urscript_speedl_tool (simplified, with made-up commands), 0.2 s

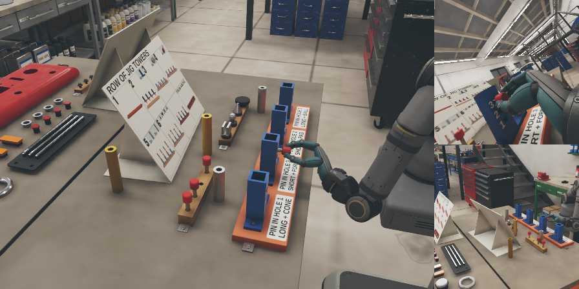R 179 537 801, -96 -2 29, 28 -34 90, 14, tips 13 25 104, 18 52 105, 4 52 105. Base. Camera 1521, 0 54 84, 100 0 0

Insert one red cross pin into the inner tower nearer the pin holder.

speedl(in_tool([0.000, -0.001, 0.032, 0.00, 0.00, 0.00]), a=5)
rq_move(254)
set_thumb([0.000, 0.000, 0.000])
set_index([0.000, 0.000, 0.000])
set_middle([0.000, 0.000, 0.000])
set_base([0.000, 0.000, 0.00])
